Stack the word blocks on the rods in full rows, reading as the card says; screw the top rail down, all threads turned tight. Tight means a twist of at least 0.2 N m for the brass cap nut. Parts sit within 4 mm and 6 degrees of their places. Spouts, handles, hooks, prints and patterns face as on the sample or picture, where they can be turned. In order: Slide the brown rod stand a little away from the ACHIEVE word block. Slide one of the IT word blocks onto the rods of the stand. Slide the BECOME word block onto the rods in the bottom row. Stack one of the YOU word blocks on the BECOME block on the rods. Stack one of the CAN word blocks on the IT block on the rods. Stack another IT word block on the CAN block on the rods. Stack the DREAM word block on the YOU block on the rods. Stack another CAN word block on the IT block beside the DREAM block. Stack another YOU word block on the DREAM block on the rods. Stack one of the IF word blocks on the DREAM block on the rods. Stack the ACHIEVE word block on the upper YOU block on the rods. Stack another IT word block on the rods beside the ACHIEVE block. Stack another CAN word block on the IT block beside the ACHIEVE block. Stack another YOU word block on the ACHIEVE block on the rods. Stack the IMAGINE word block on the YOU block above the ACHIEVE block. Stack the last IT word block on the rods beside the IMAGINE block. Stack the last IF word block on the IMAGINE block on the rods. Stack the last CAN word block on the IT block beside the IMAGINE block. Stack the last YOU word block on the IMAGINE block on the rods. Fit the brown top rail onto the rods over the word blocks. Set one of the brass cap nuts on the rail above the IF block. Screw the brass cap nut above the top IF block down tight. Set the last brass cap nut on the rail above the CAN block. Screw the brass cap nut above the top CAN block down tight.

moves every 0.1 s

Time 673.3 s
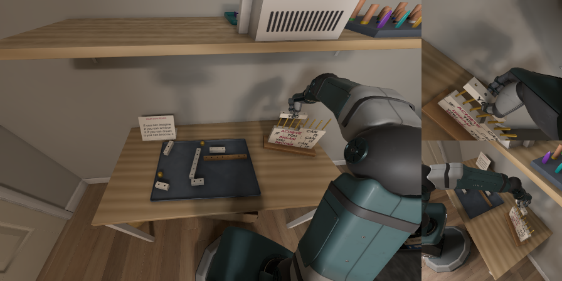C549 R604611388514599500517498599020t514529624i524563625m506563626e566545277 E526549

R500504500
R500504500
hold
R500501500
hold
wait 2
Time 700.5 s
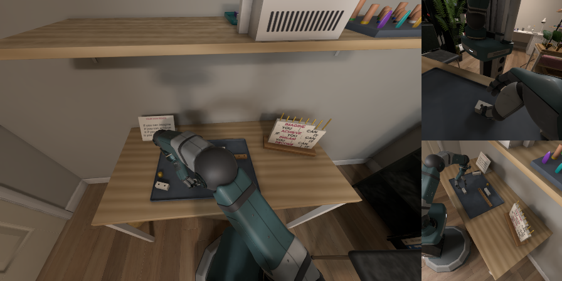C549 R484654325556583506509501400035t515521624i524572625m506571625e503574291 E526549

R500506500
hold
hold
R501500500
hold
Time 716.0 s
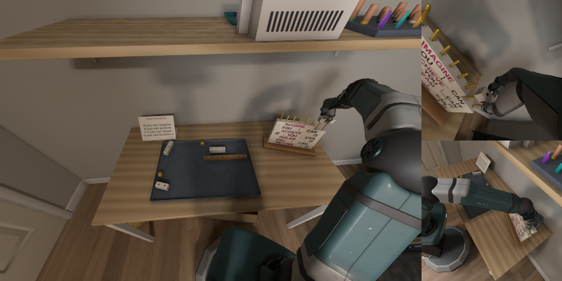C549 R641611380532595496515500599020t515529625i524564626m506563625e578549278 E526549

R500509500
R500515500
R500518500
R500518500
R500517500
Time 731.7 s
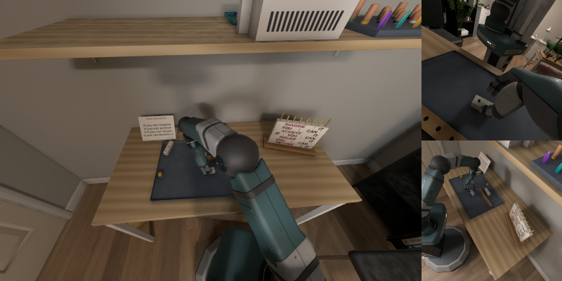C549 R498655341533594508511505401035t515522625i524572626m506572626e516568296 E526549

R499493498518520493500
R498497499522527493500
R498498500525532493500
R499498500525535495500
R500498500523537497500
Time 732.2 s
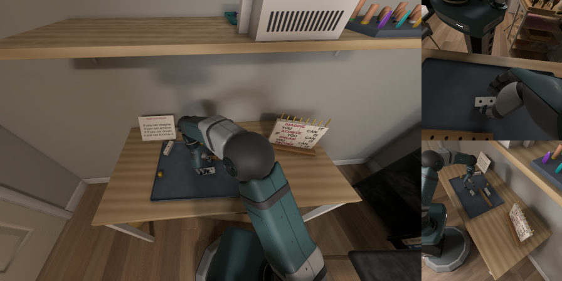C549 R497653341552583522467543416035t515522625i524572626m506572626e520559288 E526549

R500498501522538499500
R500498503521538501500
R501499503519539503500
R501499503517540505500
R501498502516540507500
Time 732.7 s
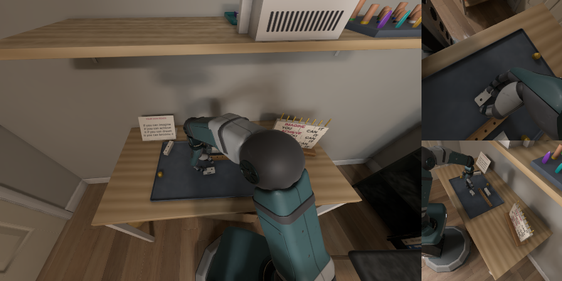C549 R497652341562578509425562476035t515522625i524572626m506572626e526550281 E526549

R501498502515540509500
R502498502514540511500
R502498502513539512500
R503497502512539514500
R503497501511539516500
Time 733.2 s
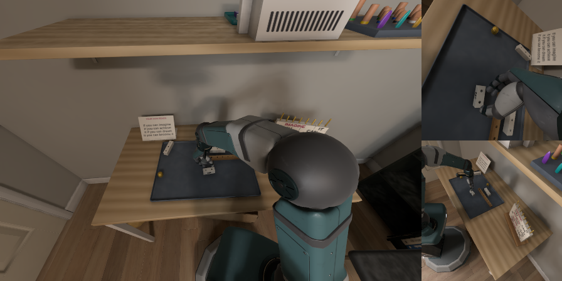C549 R498651342544589490423544547035t515522625i524572626m506572626e533543272 E526549

R504498501510539518500
R504498500509538520500
R505498500508536521500
R505499500507533521500
R504500500506528520500
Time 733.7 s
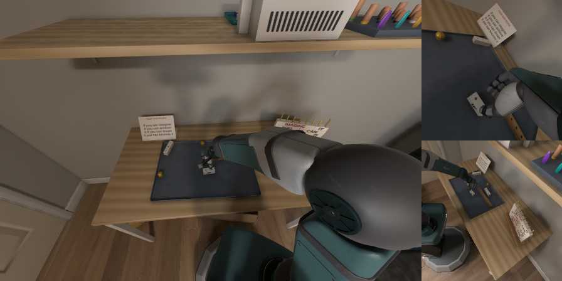C549 R498651342502599488461511592035t515522625i524572626m506572626e540538262 E526549

R504501499505523518500
R504507499503517514500
R503514499502511509500
R501516500501506505500
R501512500
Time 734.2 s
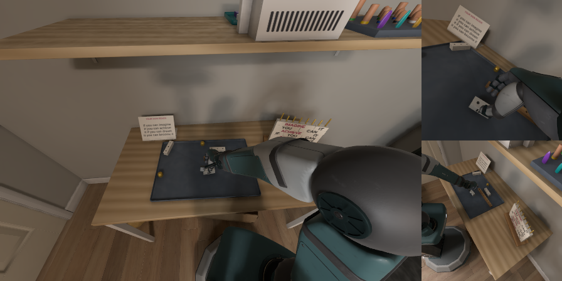C549 R498655341478597497487500599035t515522625i524572626m506572626e541538262 E526549

R500506500
R500502500
hold
hold
R501506499500498498500
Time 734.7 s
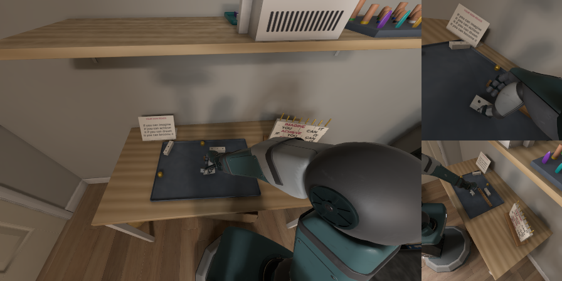C549 R498657342477597497487500599035t515522625i524572626m506572626e540539264 E526549

R502512498500496497500
R501516498
R500516499501499499500
R500513499
R501508500
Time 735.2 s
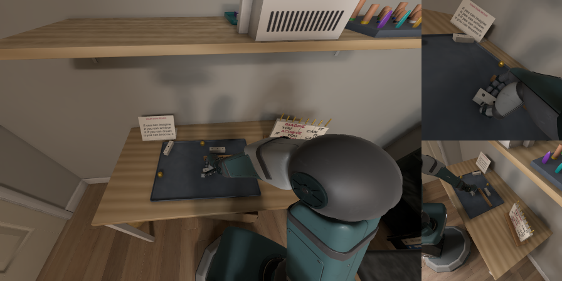C549 R499664341480598497484500599035t515522625i524572626m506572626e538541269 E526549

R501504500500500500500
R500501500
hold
hold
Rt500507500i500494500m500494500
hold
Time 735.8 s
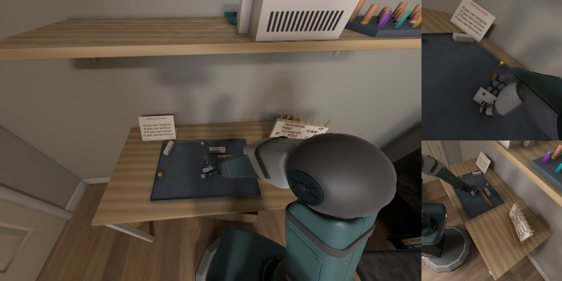C549 R499665341480598497484500599029t515525625i524569626m506569626e538541270 E526549

Rt500507499i500493499m500494499
Rt500506499i500493499m500494499
Rt500500499i500494500m500494500
Rt500502500i500499500m500499500
Rt501508498i500499499m500499499
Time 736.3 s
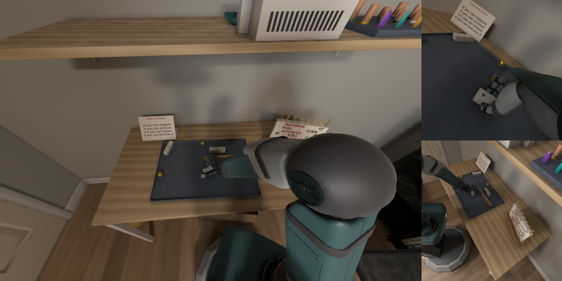C549 R499665341480598497484500599022t515527625i524564626m506564626e538541269 E526549

Rt501513497i499498499m500498498
Ri499496499m500496498
Ri499494499m500494498
Ri499494498
hold
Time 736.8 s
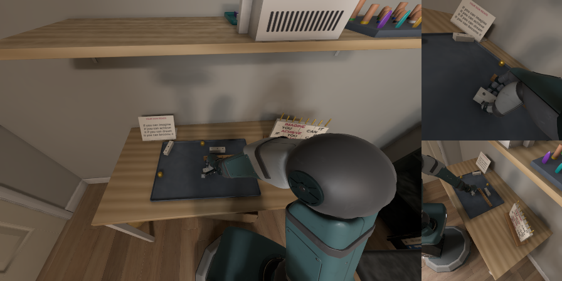C549 R499665341480598497484500599020t515530624i524564625m507564625e538541270 E526549

hold
R500500500500497498500
R499500500501494495500
R499500500502491493500
R499500500502489492500
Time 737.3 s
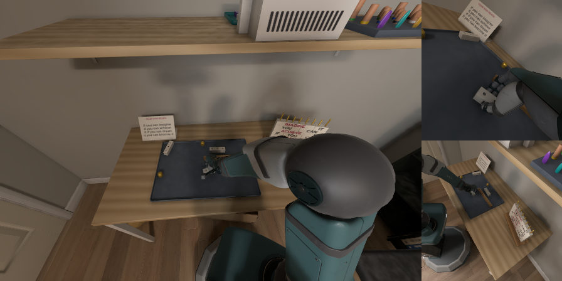C549 R499665341488599497474500597020t515530624i523564625m507564625e537541270 E526549

R498500499503487491500
R498500499503486491500
R498501499504486491500
R499501499504486491500
R499501499504487492500
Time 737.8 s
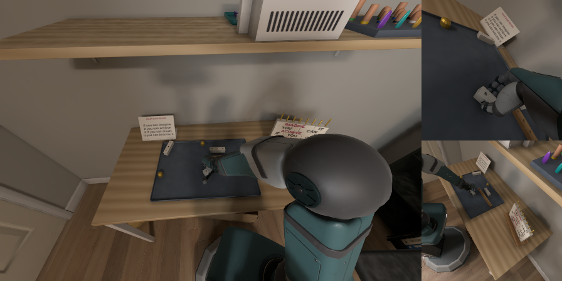C549 R499665341504600502451500587020t515530624i523564625m507564626e537541269 E526549

R499500499504489493500
R499500499504490494500
R499499499503492496500
R500492500
R503483502500500499500
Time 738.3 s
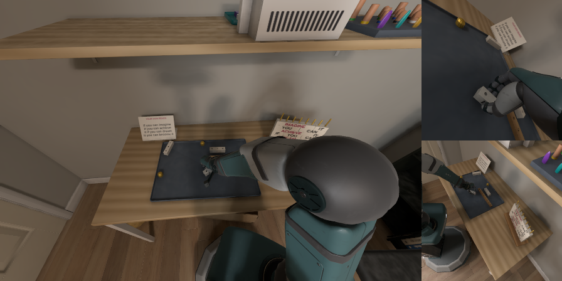C549 R499663341511599508440500580020t515530624i523564625m507564626e537541268 E526549

R511476508500503500500
R520474514500506500500
R529472521500510501500
R535470525500512501500
R539468526500512501500
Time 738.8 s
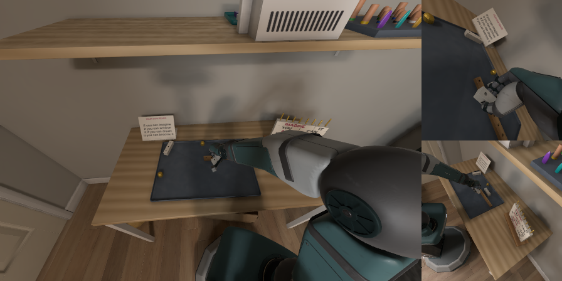C549 R511649350511599506452499588020t515530624i523564625m507564626e543537261 E526549

R541468526500512501500
R542468526500512501500
R542469526500512501500
R543469525500512501500
R544469524500511500500
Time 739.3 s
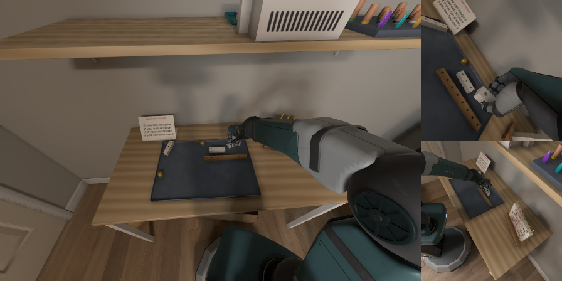C549 R532632363510599504473499596020t515530624i523564625m507564626e549536258 E526549

R544470523500511500500
R544470522500511501500
R544470521500511501500
R545470521500510501500
R545470521501510500500
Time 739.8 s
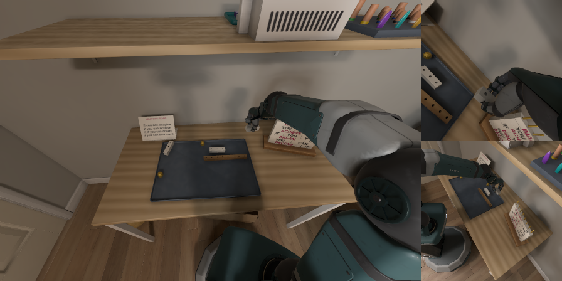C549 R554616374509600501492499600020t515530624i523564625m507564626e552537260 E526549

R546470520501510501500
R545470518500510501500
R545472517500509501500
R544476516501509500500
R543480515501509500500
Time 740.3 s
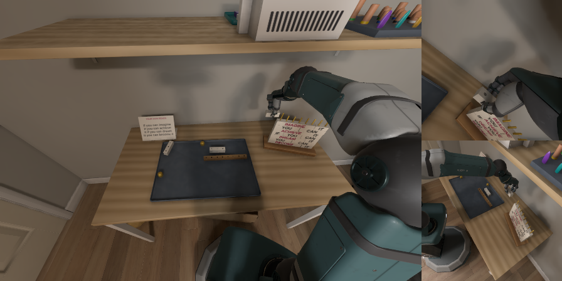C549 R576602383507600501509498600020t515530624i523564625m507564626e557539266 E526549

R544484515501509501500
R544489514501509501500
R540498512501507500500
R532507509500505500500
R520513505500503500500
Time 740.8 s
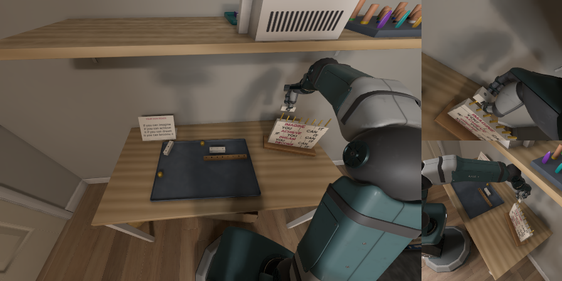C549 R595601389506600500522499598020t515530624i523564625m507564626e563543275 E526549

R510514502
R503510500
R501505500
R501502500
hold
hold
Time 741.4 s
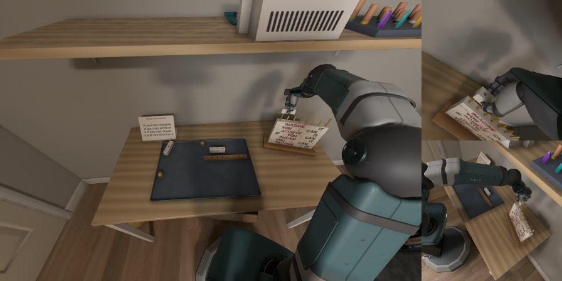C549 R596604389506600501522498597020t515530624i523564625m507564626e564544276 E526549

hold
R500501500501500499500
R500502500502499499500
R500503500502499499500i500495499m499494497
R500503500
R500504500
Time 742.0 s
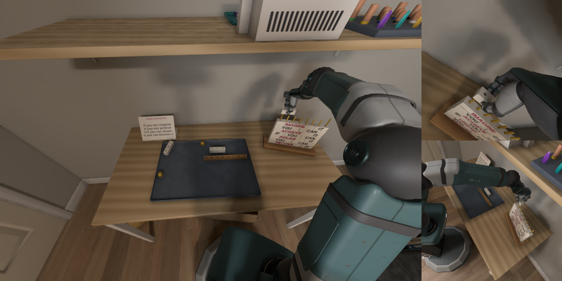C549 R596605389507600503521496598020t515530624i524564625m506564625e564543275 E526549

R500503500
R500502500
hold
hold
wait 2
R500504500
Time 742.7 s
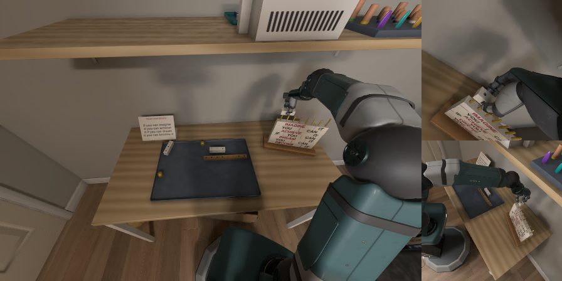C549 R596606390507600503521496598020t515530624i524564625m506564625e564543275 E526549

R500509500499500500500
R500512500
R500512500
R500511500
R500510500
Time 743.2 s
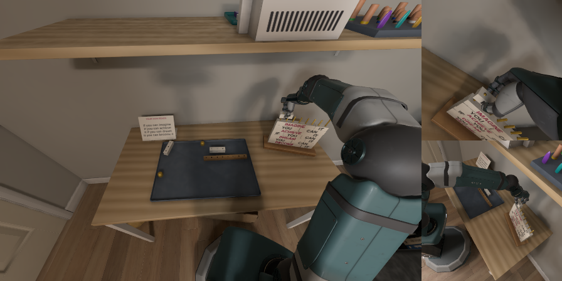C549 R596612390507600502521496598020t515530624i524564625m506564625e564544276 E526549

R499511500
R499511500
R499511500
R500509500
R500506500
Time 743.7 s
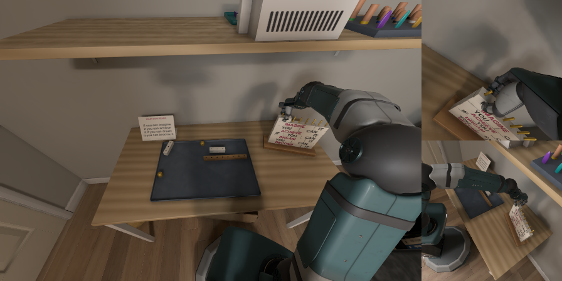C549 R596617390507600502521496598020t515530624i524564625m506564625e565545277 E526549

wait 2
R500500500
Rt502508498i500496499m500496499
Rt501503500i500499500m500499500
R500499500t500499500i500501500m500501500
Rt500497500i500503500m500503500
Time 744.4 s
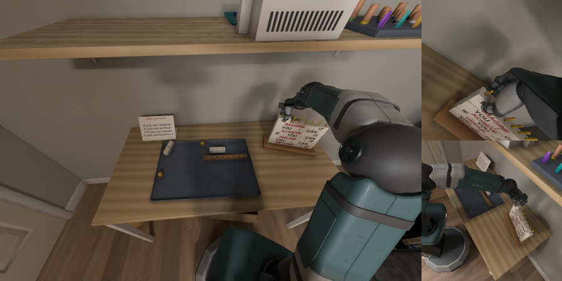C549 R596618390507600502521496598021t515529624i524565625m506565625e565545278 E526549

Rt500495500i500505500m500505500
Rt500494500i500506500m500506500
Rm500504500
Rt500498500
R500499500
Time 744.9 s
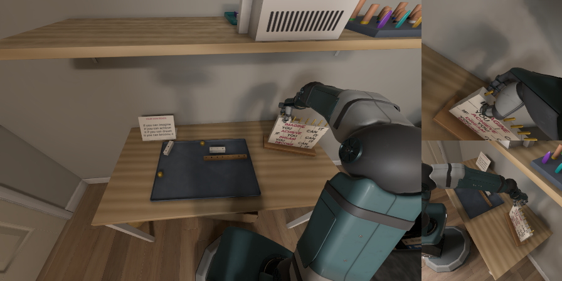C549 R596617390507600502521496598034t515522624i524571625m506571625e565545277 E526549

R500491500
R500482500
R499473500
R498468500500499500500
R491471501500497499500
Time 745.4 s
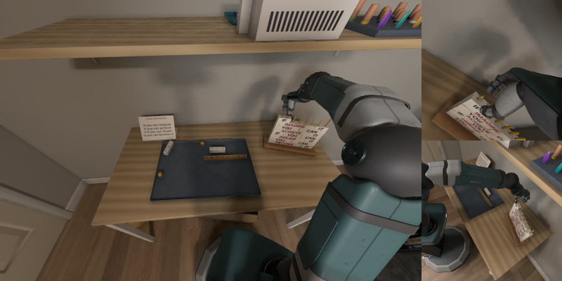C549 R596607390507600502521496598034t515522624i524572625m506571625e564544276 E526549

R481478502500494498500
R468491504500491497500
R458503505500488496500
R451512505500486496500
R447516504500485495500
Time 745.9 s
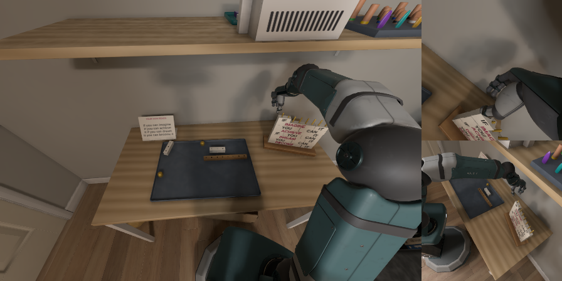C549 R579604392513599504503496600034t515522624i524572625m506571625e559542274 E526549

R446518504501484495500
R446518503501484495500
R445518502501485496500
R445518501501485496500
R445519501502485496500
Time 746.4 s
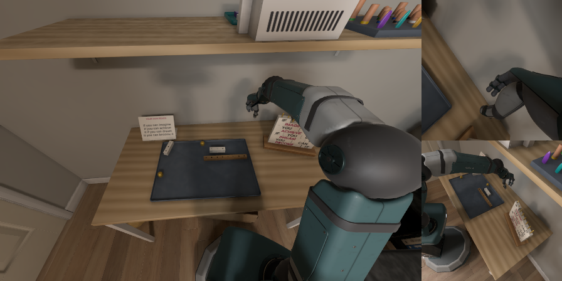C549 R555612393519598509478495597034t515522624i524572625m506571625e552542275 E526549

R446518500502485496500
R446518499502485496500
R445518498502485496500
R445518497502485496500
R445518497502485496500
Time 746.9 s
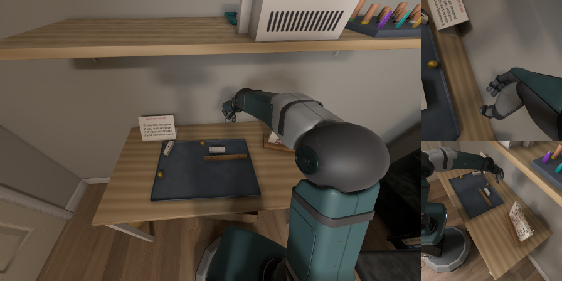C549 R525623394524595519449495586034t515522624i524572625m506571625e545544278 E526549

R446518496503485496500
R446518495503485496500
R446518493503486496500
R446517493503486496500
R446517493503486496500
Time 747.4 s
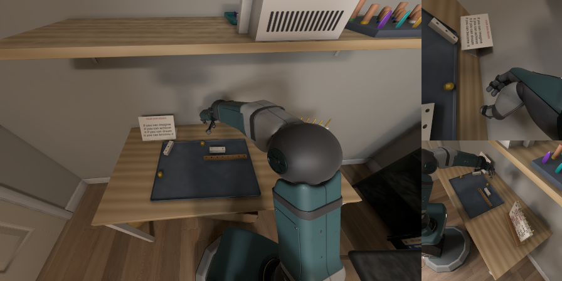C549 R498632392524592530428496569034t515522624i524572625m506571625e536548282 E526549

R446518492503486496500
R447518491504486497500
R447518490504486497500
R448517490504487497500
R448518489504487497500
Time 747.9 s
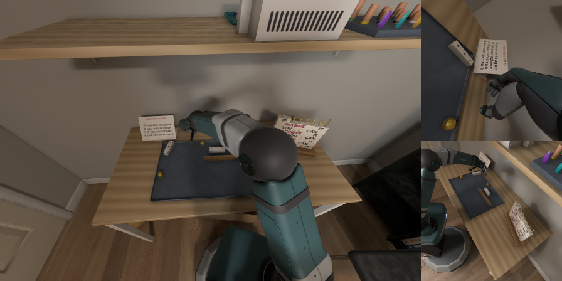C549 R473640389522589541414498551034t515522624i524572625m506571625e525555286 E526549

R448518488504487497500
R448517487504487497500
R452516487504488497500
R457515488504489498500
R467516490503492498500
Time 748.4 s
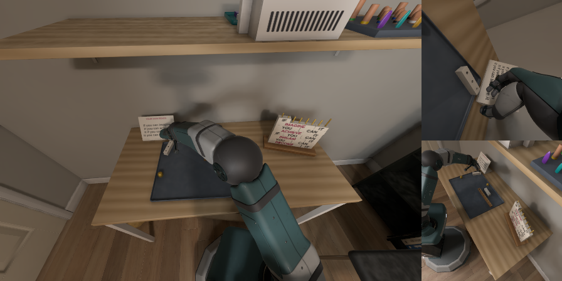C549 R446650383516584552404501529034t515522624i524572625m506571625e513563288 E526549

R477517493502495499500
R488515496501497500500
R494510497
R498505498
R500502500500500500500
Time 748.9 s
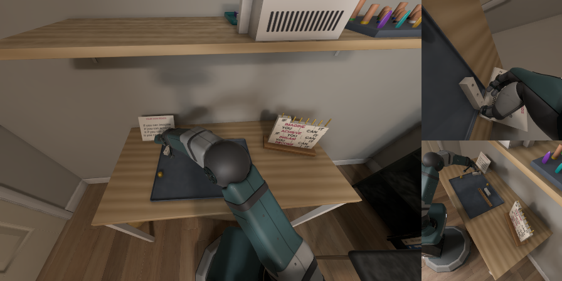C549 R439656381514583554403501524034t515522624i524572625m506571625e509567290 E526549

hold
hold
R500505500
R500510500
R500513500
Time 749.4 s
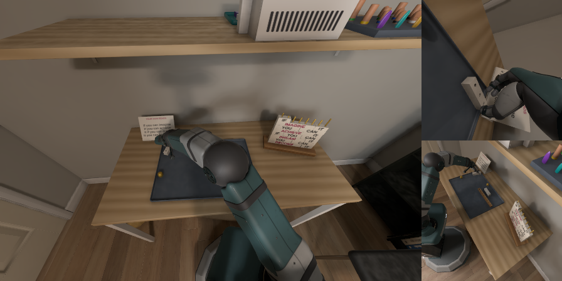C549 R439658382514583554403502524034t515522624i524572625m506571625e509568290 E526549

R500513500
R500513500
R500511500
R500508500
R500505500
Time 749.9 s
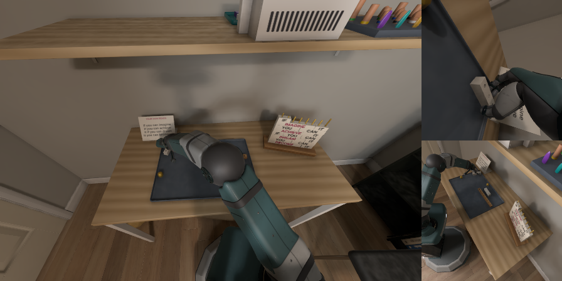C549 R439665382514583554403501524034t515522624i524572625m506571625e507571292 E526549

R500503500
hold
hold
Rt500506500i500495500m500495500
hold
Rt500506500i500495500m500495500
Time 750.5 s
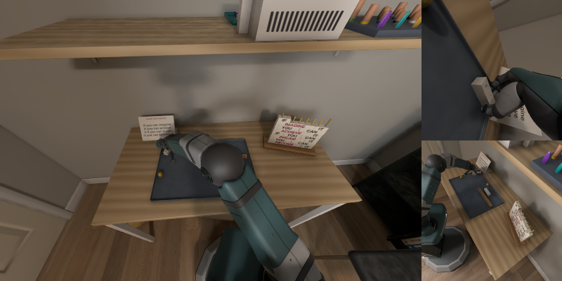C549 R439665382514583554403501524029t515525624i524570625m506569625e507572292 E526549

Rt500505500i500495500m500495500
Rt500504500i500495500m500495500
Rt500499500i500495500m500499500
Rt500503499i500499499m500498499
Rt501508498i500498499m500497498
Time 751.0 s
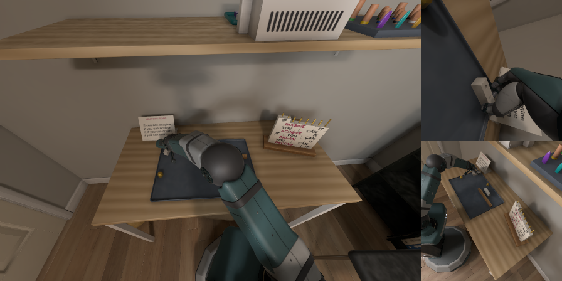C549 R439665382514583554403501524022t515527625i524564626m506565626e507572292 E526549

Rt501513497i500497499m500495498
R501500500i500496499
Rt501511497i499495499
Rm500494498
Rt501509497m500495498
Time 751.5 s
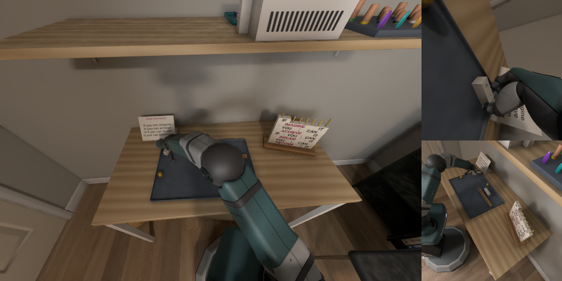C549 R439665382514583554403501524020t515530624i523565625m506565625e507571292 E526549

Rt501507498i500496499
Rm500496499
R501495500
R501486499
R501478498497502501500
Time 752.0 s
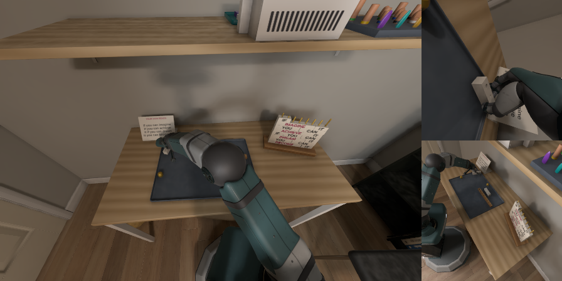C549 R439662381514583554403501524020t515530624i524565625m507565626e508570291 E526549

R503476497493506502500
R506481497488512504500
R510489496482518506500
R513495495478523506500
R514497494477526506500
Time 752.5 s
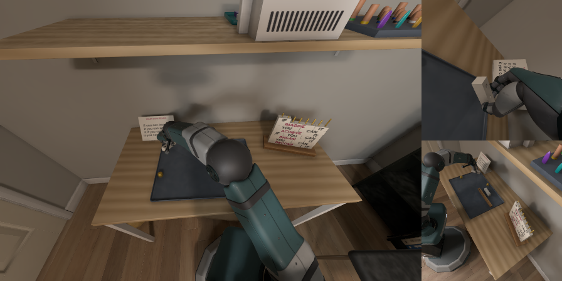C549 R444655378518596523414504550020t515530624i524565625m507565626e510567290 E526549

R515497493477529506500
R516498493477531505500
R516498493478532504500
R516499493479532503500
R517499492480533502500
